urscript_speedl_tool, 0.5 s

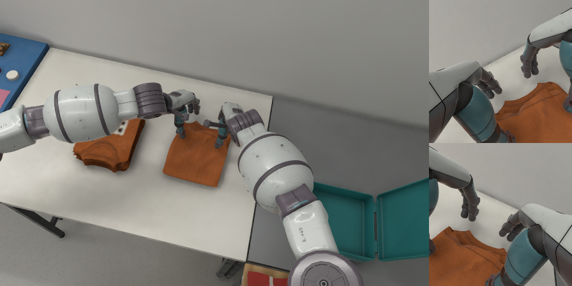R 88 933 554, -21 98 0, 18 4 98, 89, tips 21 4 153, 30 113 155, 6 113 154. L -23 930 582, 19 98 -11, -34 -4 -94, 86, tips 21 -5 153, 30 -111 155, 6 -111 155. Base. Camera 986, 6 88 47, 100 -7 0

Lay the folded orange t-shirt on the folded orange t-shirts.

speedl(in_tool([-0.010, 0.002, 0.047, 0.00, 0.00, 0.00]), a=5) # right
rq_move(65) # right
set_thumb([0.000, 0.000, 0.000]) # right
set_index([0.000, 0.000, 0.000]) # right
set_middle([0.000, 0.000, 0.000]) # right
speedl(in_tool([-0.010, -0.002, 0.046, 0.00, 0.00, 0.00]), a=5) # left
rq_move(69) # left
set_thumb([0.000, 0.000, 0.000]) # left
set_index([0.000, 0.000, 0.000]) # left
set_middle([0.000, 0.000, 0.000]) # left
set_base([0.000, 0.000, 0.000])
